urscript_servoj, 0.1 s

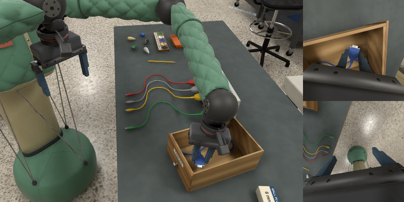R joints 106 35 -85 115 -72 98 -99, 640 -43 299, 0 0 -100, 0 -100 0, 110. L joints 95 29 -103 69 105 -79 -15, 970 164 58, -5 -14 -99, -79 -61 12, 30. Torso joints 616. Camera 1176 -274 693, -52 55 -66, 73 69 0
servoj([1.8500, 0.6163, -1.4762, 1.9985, -1.2631, 1.7055, -1.7287]) # right
rq_move(0) # right
servoj([1.6565, 0.5079, -1.7925, 1.2030, 1.8405, -1.3773, -0.2556]) # left
rq_move(186) # left
set_torso([0.616])

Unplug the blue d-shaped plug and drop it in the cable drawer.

servoj([1.8583, 0.6148, -1.4708, 1.9931, -1.2538, 1.7123, -1.7297]) # right
servoj([1.6637, 0.4989, -1.8382, 1.2153, 1.8060, -1.3574, -0.2517]) # left
rq_move(255) # left
set_torso([0.609])
